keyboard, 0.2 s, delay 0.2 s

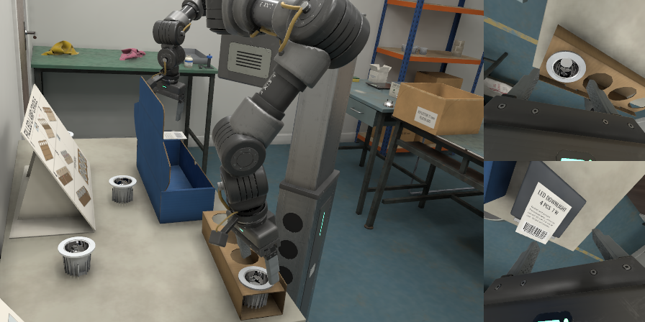R -219 483 1561, -8 98 17, -93 -14 33, 96. L 95 534 770, 26 95 17, -55 0 83, 86. Base. Camera 633, 4 38 92, 99 -11 0

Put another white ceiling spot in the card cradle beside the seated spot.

L> a35 r25 s13 i1 e3 l1 z10
